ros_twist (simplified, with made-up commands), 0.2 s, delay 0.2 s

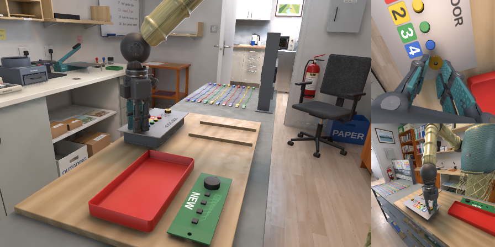R 810 168 85, 0 0 -100, -97 26 0, 25. Camera 235 671 367, 57 -74 -34, -78 -62 3

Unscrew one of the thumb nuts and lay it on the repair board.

twist: {linear: {x: -0.029, y: -0.009, z: -0.001}, angular: {x: -0.02, y: 0.01, z: 2.07}}
gripper: {position: 0.012}
